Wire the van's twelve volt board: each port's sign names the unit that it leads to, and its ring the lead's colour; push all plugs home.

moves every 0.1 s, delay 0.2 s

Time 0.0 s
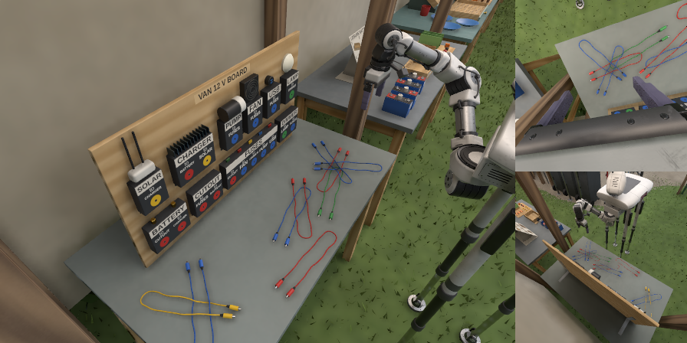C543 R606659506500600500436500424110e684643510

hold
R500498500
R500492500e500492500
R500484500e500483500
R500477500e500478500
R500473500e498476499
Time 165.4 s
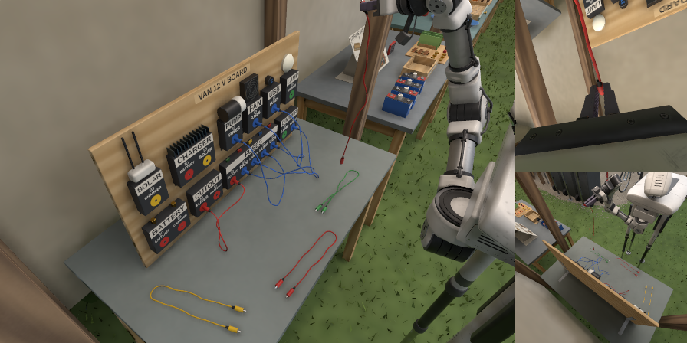C543 R569572477450533580415500448011e645628442

R456525453498485498500e478506509
R458529454497486497500e478508509
R460534455497487497500e477508508
R462537456496487496500e477509508
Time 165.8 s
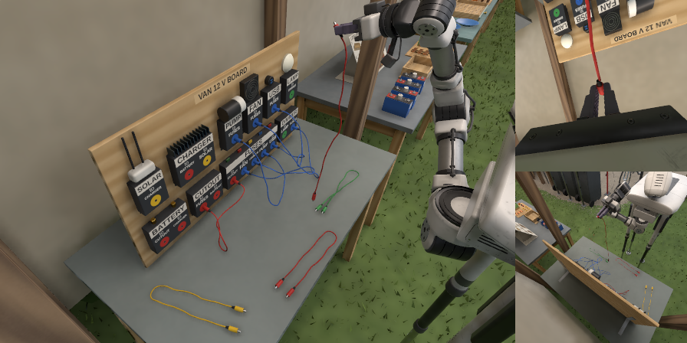C543 R550581457435536567428500430011e636631445

R465540457496489495500e477508507
R468542457496491494500e476506505
R472545457496494493500e476503503
R476547458495496493500e476500501
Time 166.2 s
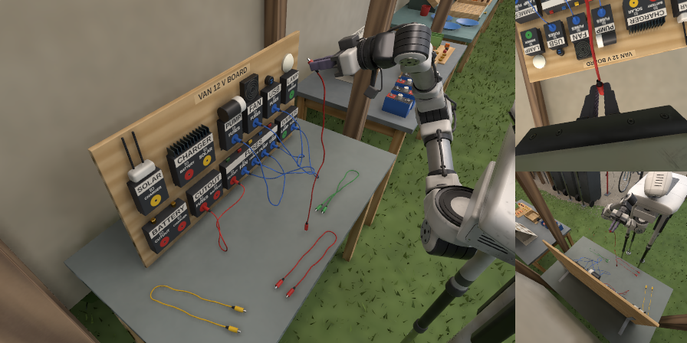C543 R533598438427544553441500419011e626634448

R479549459495498493500e476498500
R481550460495500492500e474496498
R483551460494501491500e471494496
R484551459494501491500e468494495
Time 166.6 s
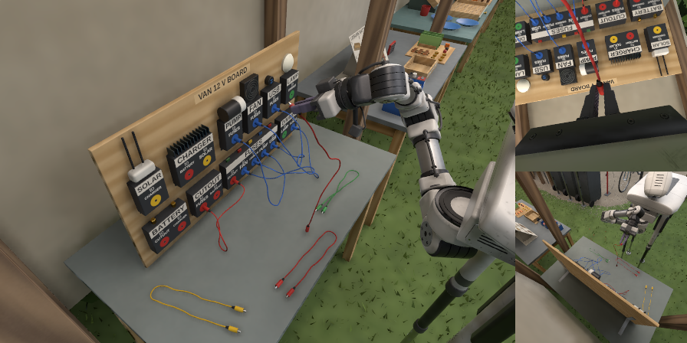C543 R523618420430555546445500416011e615633448

R484551459494501492500e465494493
R483551460494501492500e462495490
R481551461495501492500
R479551464495501492500
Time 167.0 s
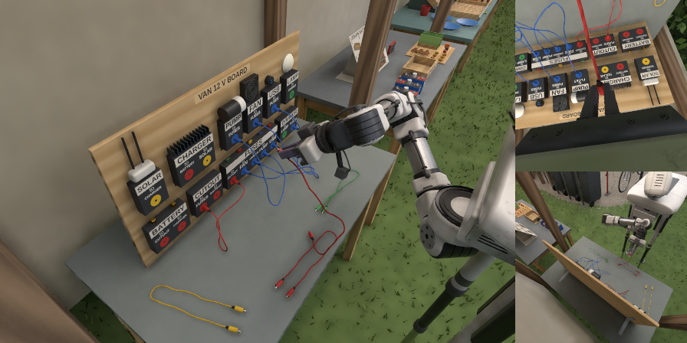C543 R515641403438567542444500417011e600630446

R474550468495501493500
R468550474495502494500e457509485
R461549480496502495500e458512484
R457547486496503496500e460517485
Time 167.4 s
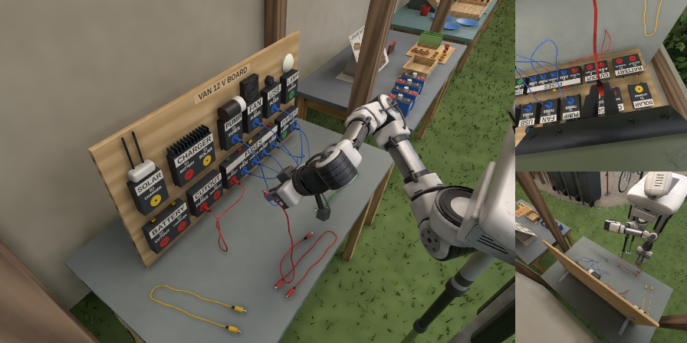C543 R504663388447576538442500419011e581632440

R454545491496503496500e463521485
R452544494497503497500e465523484
R451543496498503498500e466525482
R451543496498503498500e467526480
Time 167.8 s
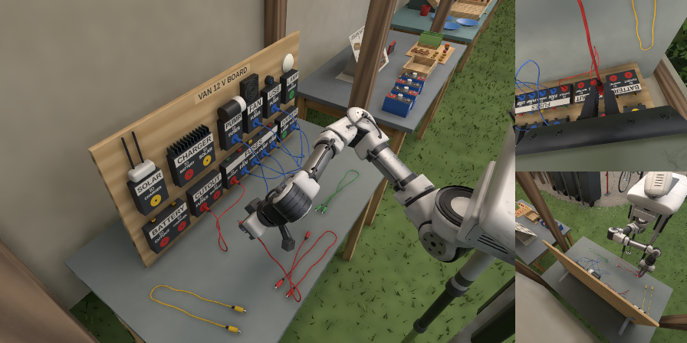C543 R486683383455582536438500422011e564640433

R450543495497502498500e468533479
R450543496497502498500
R450541501497501498500
R450535506498499498500
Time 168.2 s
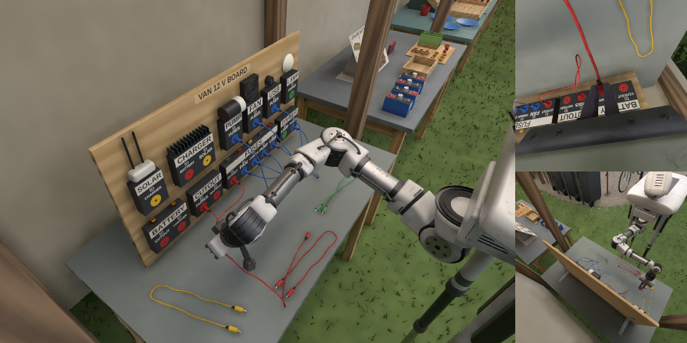C543 R465702381460585535434500424011e550653423

R457525512499495499500
R466515515499493500500e494511492
R478506513499495501500
R489501507
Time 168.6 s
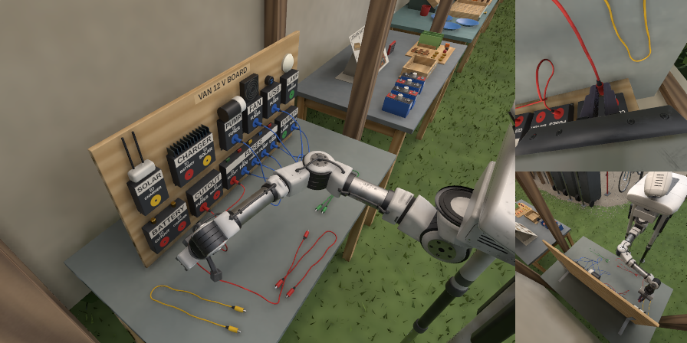C543 R446716384462587532437501422011e543662416

hold
R499500501
hold
hold
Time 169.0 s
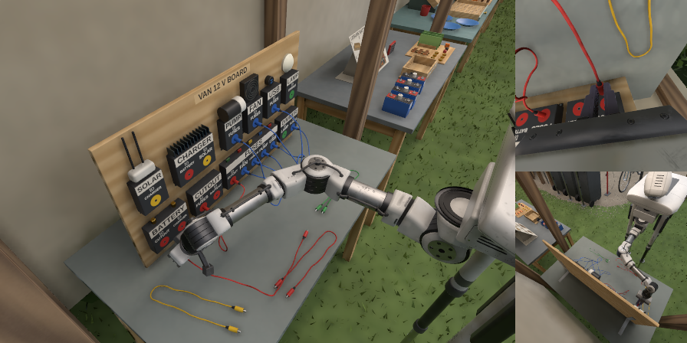C543 R442717386460586531439500421011e542663415

R494500506498499497500
R487500511496499494500
R483500513496499495500
R484500512
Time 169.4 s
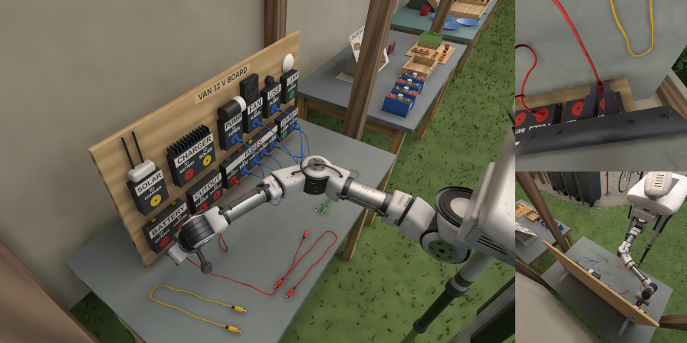C543 R439717389464589528440500420011e541663413

R487499510
R490499507
R492499505
R493500505e496496494
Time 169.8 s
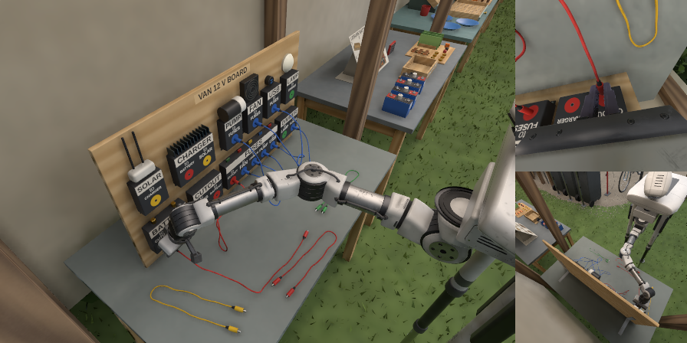C543 R433717393465590526440500420011e538665409

R493500505e497496494
R493499505e496501494
R493500505e498502495
R492501506
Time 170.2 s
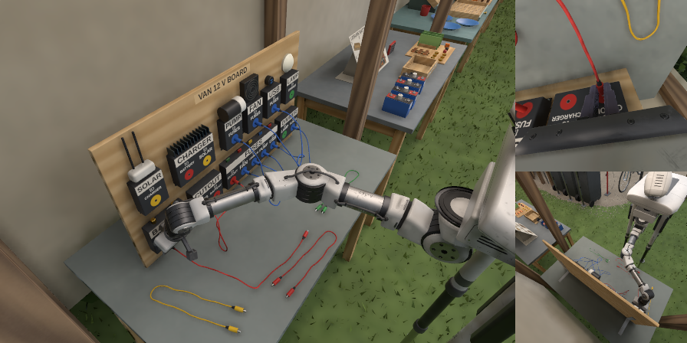C543 R431717395465590526441500420011e537664407

R491501507
R490501508
R490502508
hold
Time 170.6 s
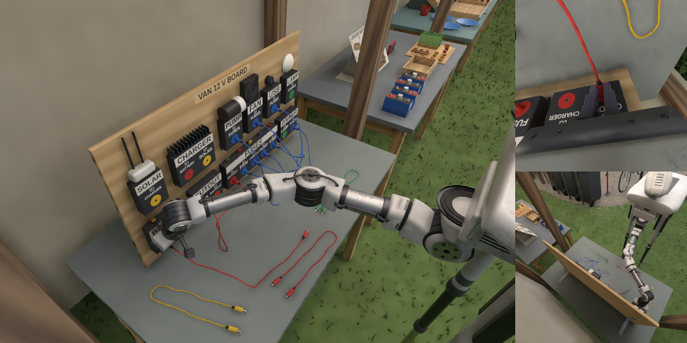C543 R429717396467591525440500420011e536664404

hold
R497500503501500501500
R499500501500499500518
R500500501
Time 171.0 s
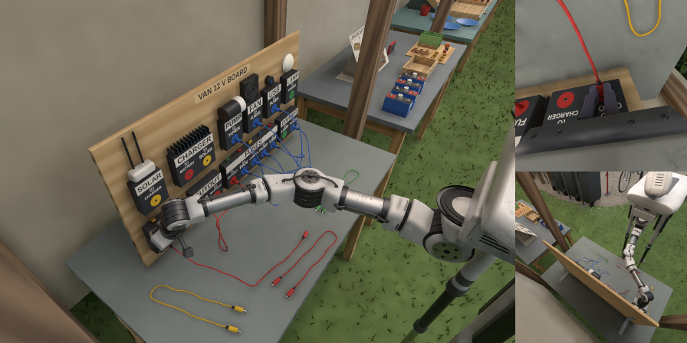C543 R429717396467591525440501420011e536664404

hold
hold
R500500500
hold
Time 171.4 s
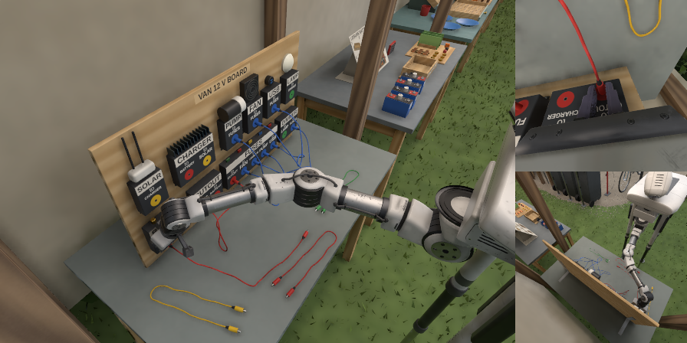C543 R429717396467591525441501419029e536664404

R502498499
R509487495500501500500
R520478492500502500500
R539480498501506500500e520485533
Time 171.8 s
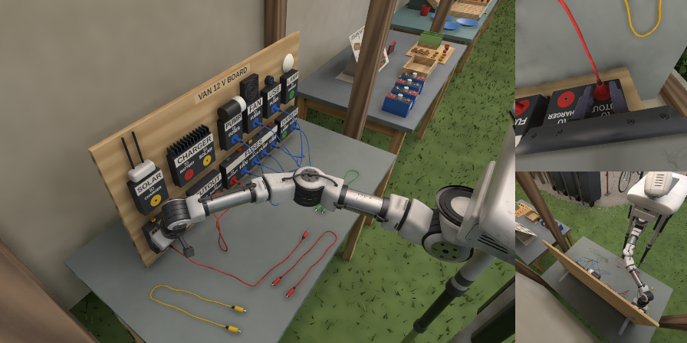C543 R431715395467591525440501420029e537663406

R555490507501512500500e530486544
R564501514500515500500e534491546
R566506516500517500500
R567508517501517500500
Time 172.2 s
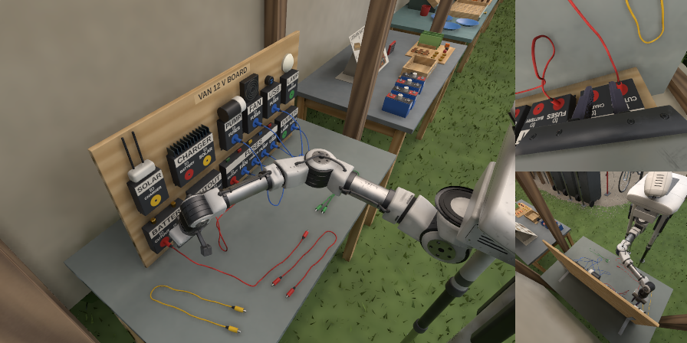C543 R451710396470590530430500429029e548658422

R568508517501517500500e537499535
R568509518501518500500e535499530
R568508518501518500500e536499527
R568508517501518500500e536501524
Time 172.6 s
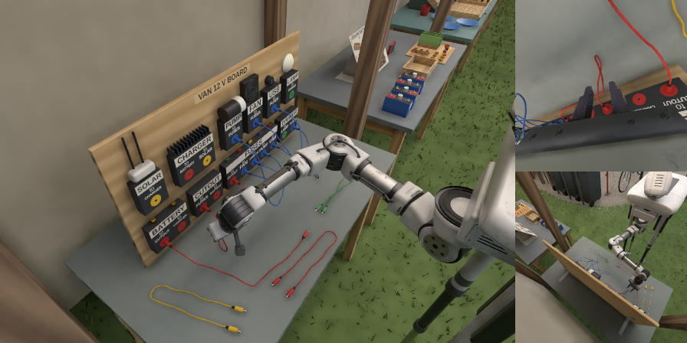C543 R480713403477589538414500449029e564658437

R568508517501520500500e537487520
R568508517501522500500e536475515
R568508517501524499500e535471511
R565508515501527499500e530484509
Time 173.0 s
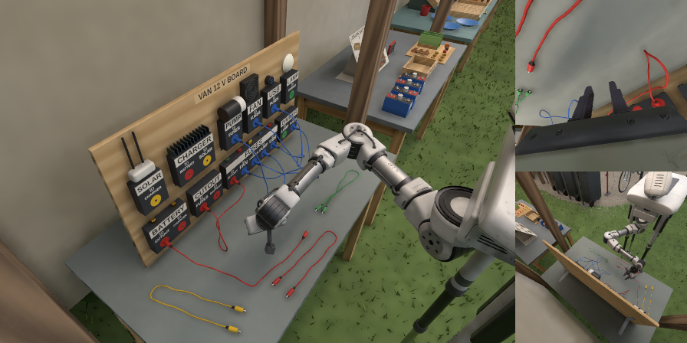C543 R509716410488589545403499475029e580653446

R559507514502529499500e525484506
R547508511502530499500e515483501
R535509507502529499500e507490500
R522514504502524499500
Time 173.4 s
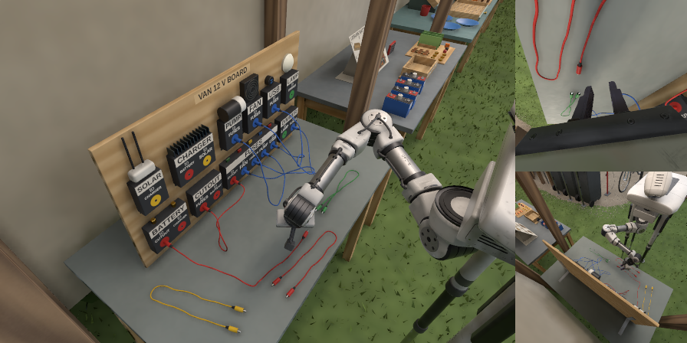C543 R534720415507588548401500515029e591645448

R513517503501518499500
R506514501501511500500
R502506500500505500500
R501502500500502500500
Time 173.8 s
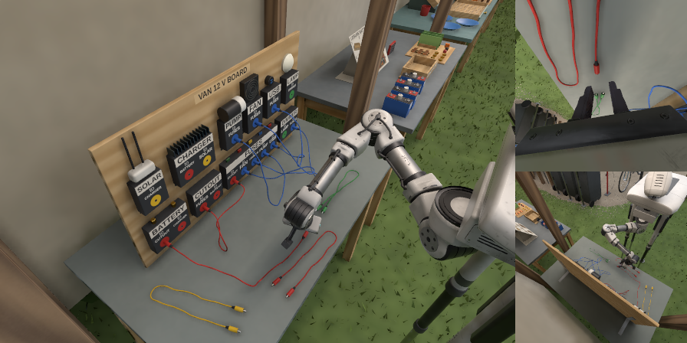C543 R540726416521587546409500542029e590648449

R500500500
hold
hold
R500500500
hold
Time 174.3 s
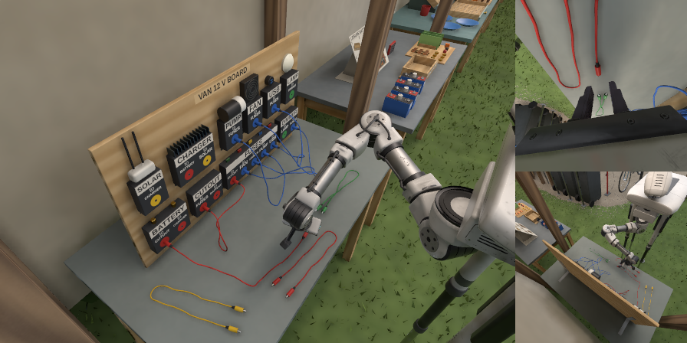C543 R540726416522587545410500544029e590648449

R500502500
R502511503
R504521505
R505526506
R503524505e500511502
R502519504e499508501
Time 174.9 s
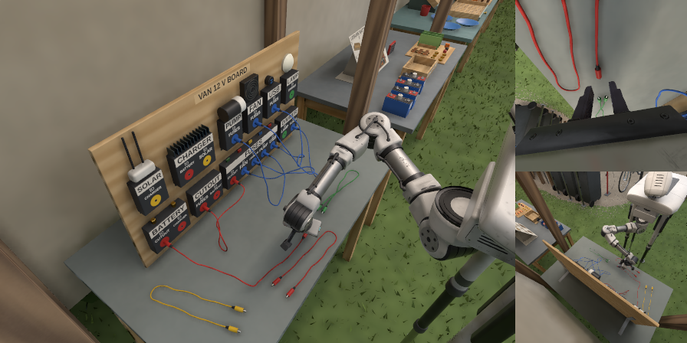C543 R542732417522586545410500544029e590652450

R501515502500501500471e497507500
R501509501
R500503500
hold
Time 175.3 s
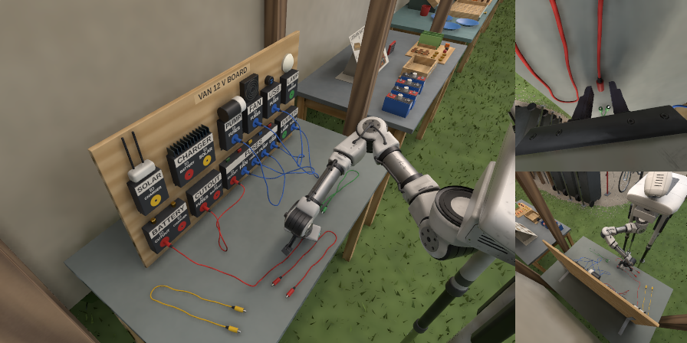C543 R543740419523586545410500544029e590655450

hold
hold
hold
hold
hold
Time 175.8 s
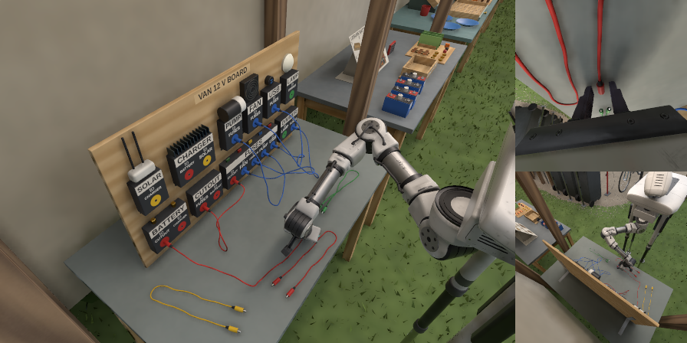C543 R543740419522586545410500544026e590655450

hold
R500498500500499500500
R499487500500498500500
R496474501500495500500
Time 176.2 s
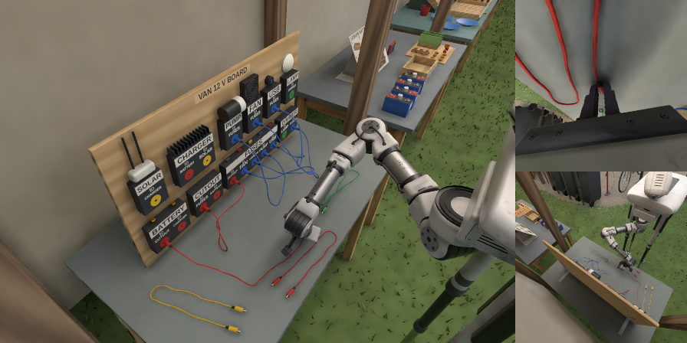C543 R543740419522586545410500544012e590655450

R485469504500487500500
R472471506500479500500e500478495
R462479508500474500500e496482494
R457485509500472500500e497488496
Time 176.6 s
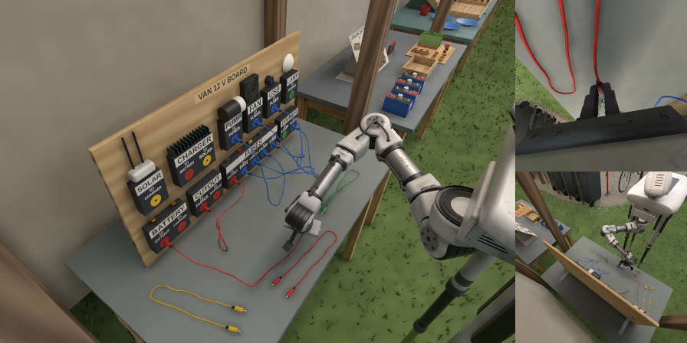C543 R538730420516587548405500531012e591647449

R456489509500471500500e497493497
R456489508500471500500e499493498
R456489507500471500500e499495498
R456489507500471500500e500497499
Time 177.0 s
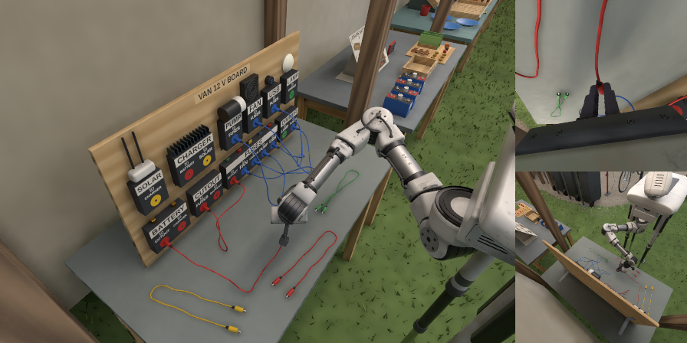C543 R520723424495587550400500490012e590643448

R456489507500470500500e501499500
R456489507499470500500e502501501
R454492510499471500500e499505501
R453495513500474501500e495509501
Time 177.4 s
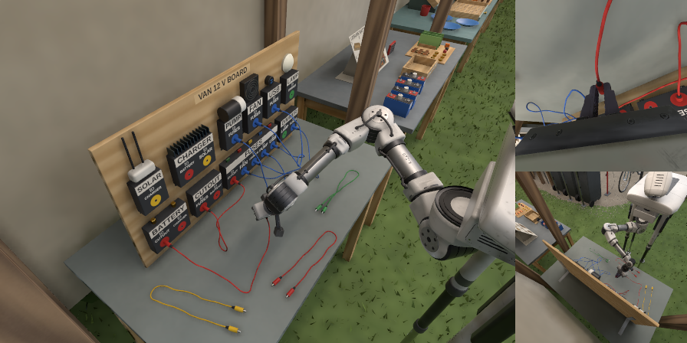C543 R501718427475587543414501449012e590643447

R458500516500480501500e492511500
R467503516499486500500e492512500
R480503511499493500500e494509500
R491502505500497501500e497504500
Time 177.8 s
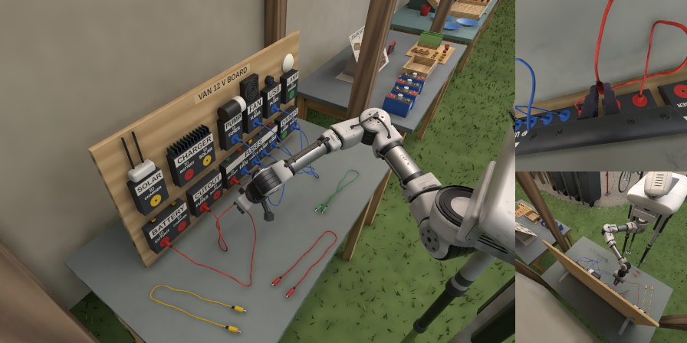C543 R483717434462587532436500423012e586647447

hold
hold
hold
hold
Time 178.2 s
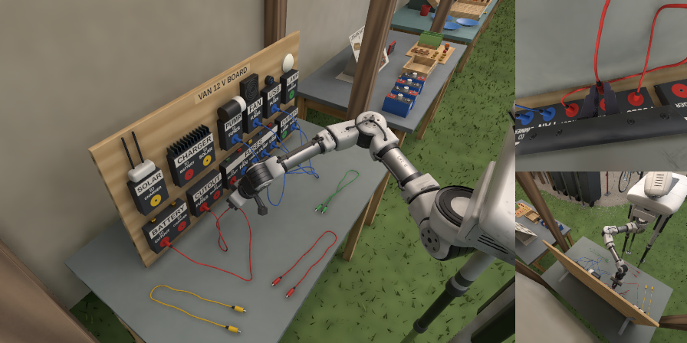C543 R479718436460586530440500420012e586648447

R493499505
R486499510
R484499512
R484500511
R487500509500500500500
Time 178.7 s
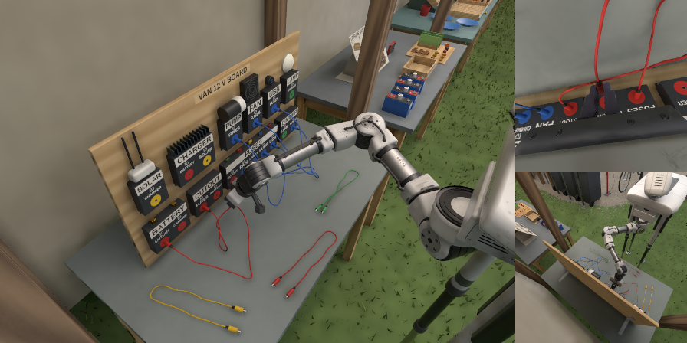C543 R475717439460587530440500420012e583649447

R490500507
R493499506e494499497
R494499505
R494500504
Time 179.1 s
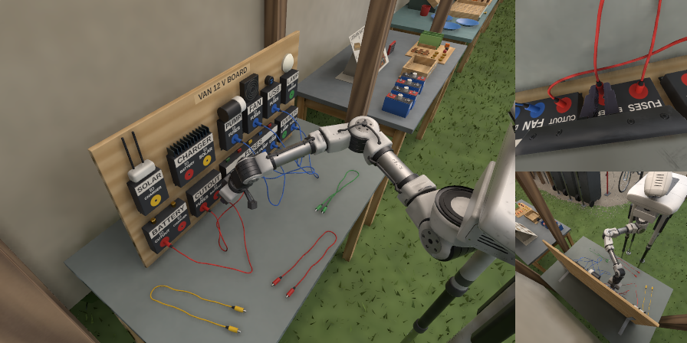C543 R470717442460587530440500420012e580651445

R493501504
R493501505
R494500505
R492501506
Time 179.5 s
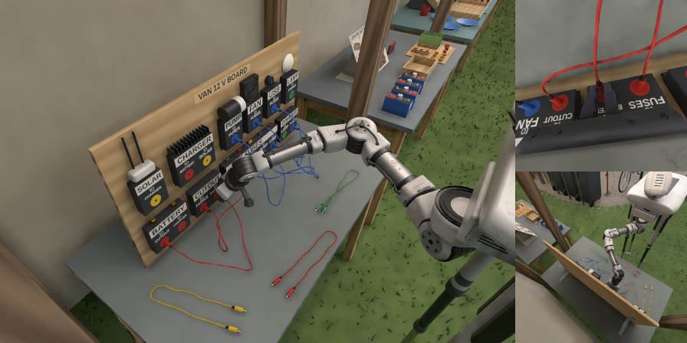C543 R468717444460587530440500420012e578652445

R492501507
R493501505
hold
hold
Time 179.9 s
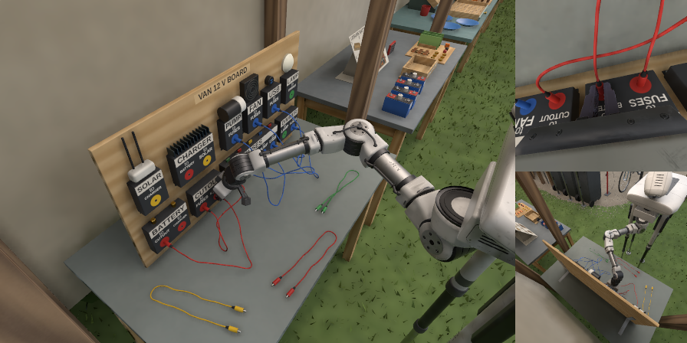C543 R466717445461587529440500420012e576653444

R497501502500500501500
R499501501500500500517
R500501500
hold
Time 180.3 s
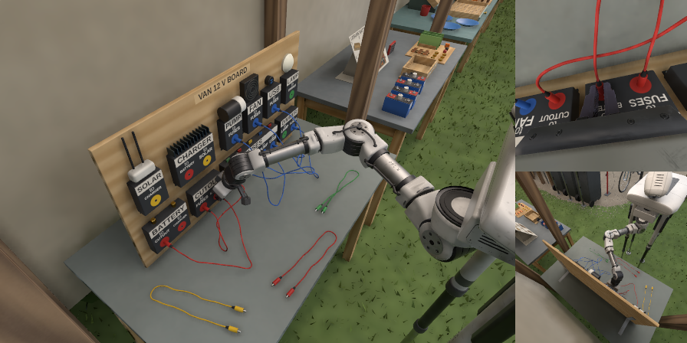C543 R466717445462588529440500420012e576653444

hold
hold
hold
R502498499
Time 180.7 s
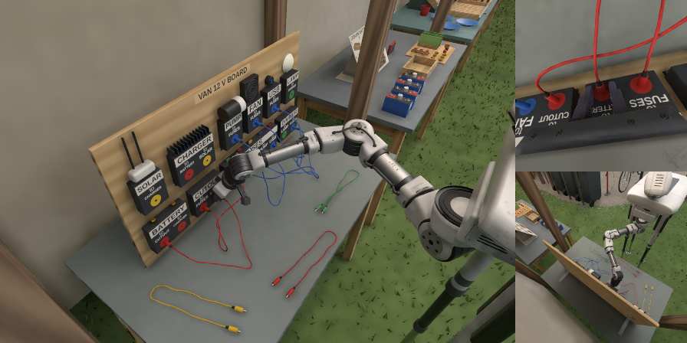C543 R466718446461587529440500420029e576653444

R509488494e506488501
R518477487e514481503
R526469481e520477504
R530469476500497499500e524476504
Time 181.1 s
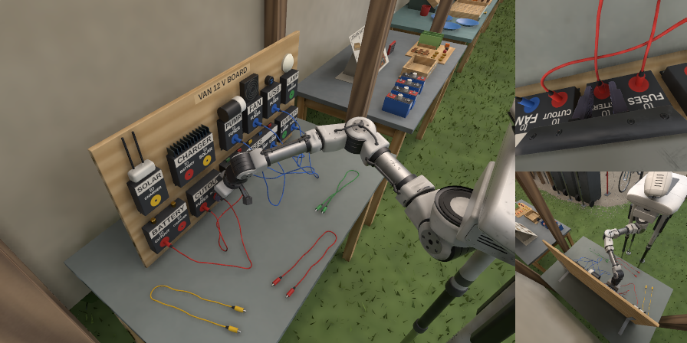C543 R470713443461587529440500420029e580648445

R533480467500489499500e529481506
R537494457500480500500e533491509
R538506451499474500500e533499510
R537512448499470500500e530506510
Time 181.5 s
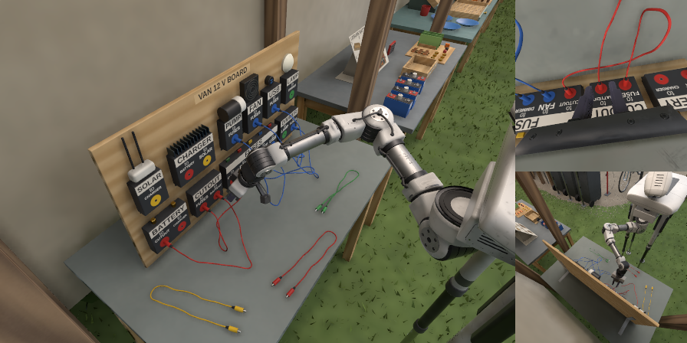C543 R484704428457587523453501412029e592641447

R537515447500469500500e526511509
R537516447500469500500e523512508
R538516447499468499500e518513506
R538516447499468499500e515513506
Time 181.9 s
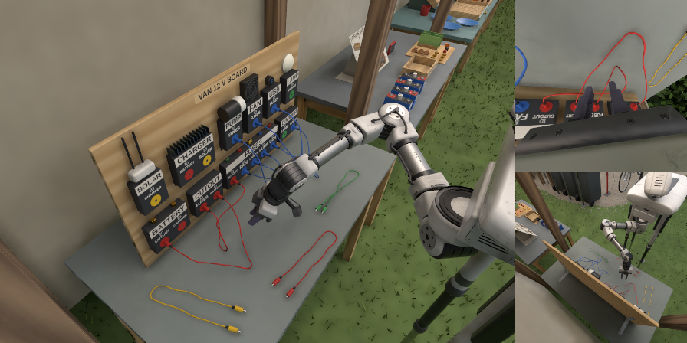C543 R499709406451587503495501400029e604644451

R538515447499469500500e512512505
R539516447499469500500e507513504
R539516449499469500500e501515502
R536517453499470500500e497514502
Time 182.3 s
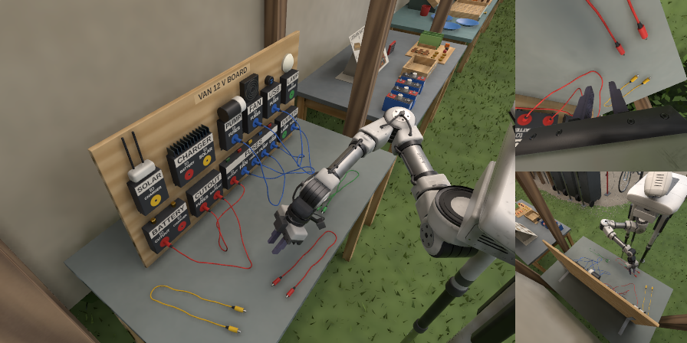C543 R515716383455587480540500408029e609649453

R525520467499476500500
R513522483500482499500
R505516493500489499500
R502508498500495500500
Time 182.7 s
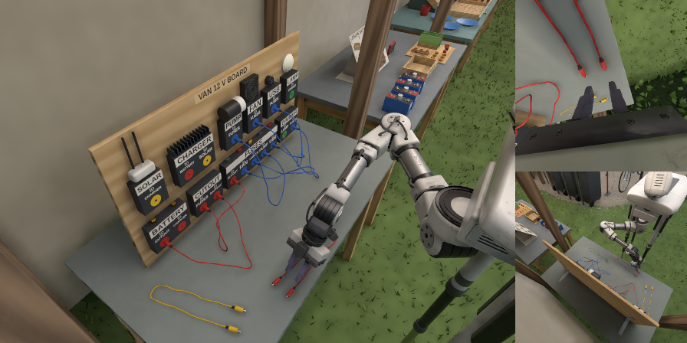C543 R526724368465587465570500429029e607655454

R501503499
hold
hold
hold
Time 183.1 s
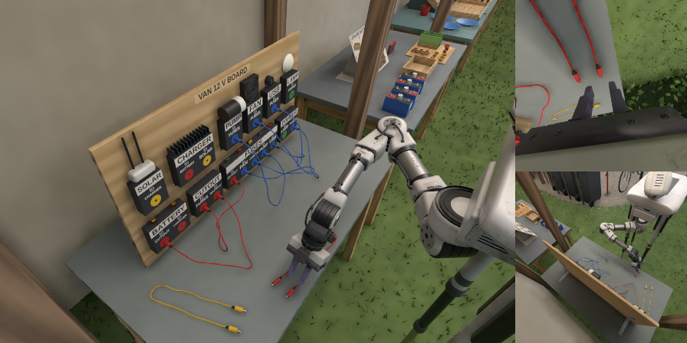C543 R527726367466587464573500432029e606657454

R497510498
R495521495
R494525494499499499500
R495523495e488513499
R497519497500500500500
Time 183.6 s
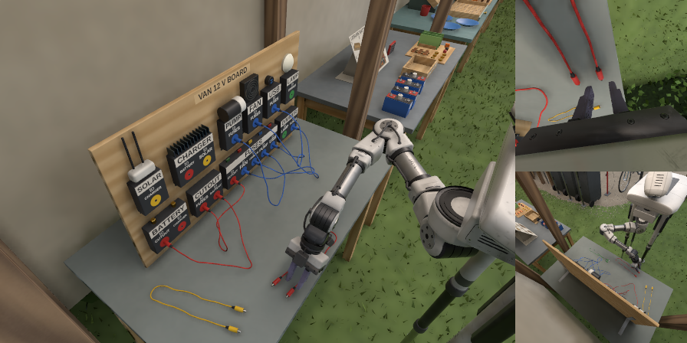C543 R525732366466587463573500432029e602662454

R499515499500501500471
R499509499500500500500
hold
hold
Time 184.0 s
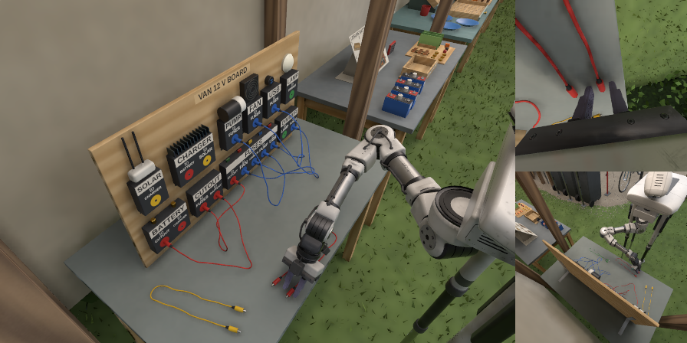C543 R524740365467587463573499432029e599666453

hold
hold
R500497500500501500500
R499485501500502500500
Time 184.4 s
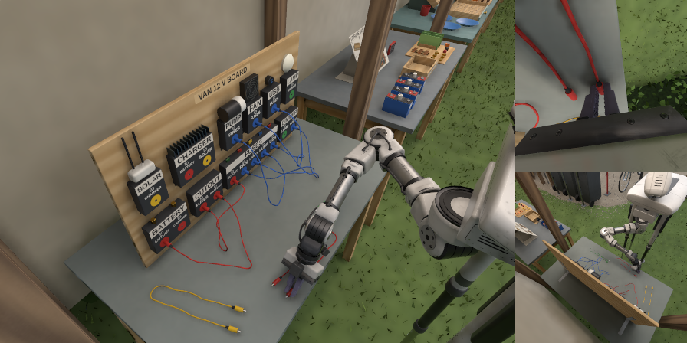C543 R524740365467587463574499433011e599666453

R495473503500505500500
R478470511500514500500e496483498
R459473519500522500500e485486495
R446480525500527500500e478492494
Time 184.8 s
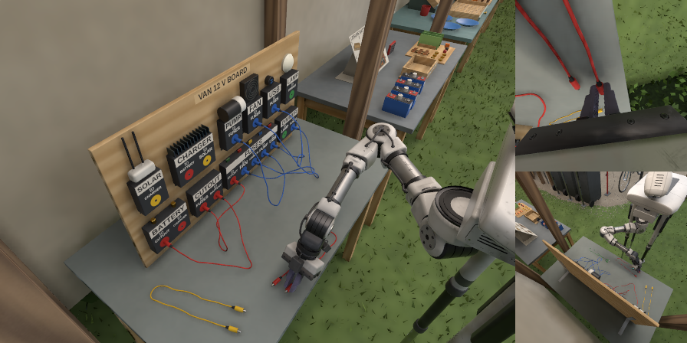C543 R520731367463587467566499425011e599661453

R440486529500530501500e470496490
R438489530501531501500e468497490
R439489530501531501500e464496486
R440489530501531501500e462497483
